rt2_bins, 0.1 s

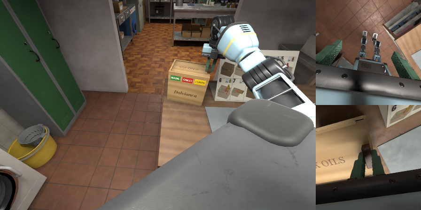R 494 -626 1069, -1 0 -100, -78 -63 1, 15. L 414 121 1383, 0 0 -100, 0 -100 0, 110. Base. Head -33 44. Camera 96 -45 1436, 60 -39 -69, -54 -84 0

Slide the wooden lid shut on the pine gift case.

0 128 128 128 128 128 128 174 128 128 128 128 128 128 0 128 128 128 128 128
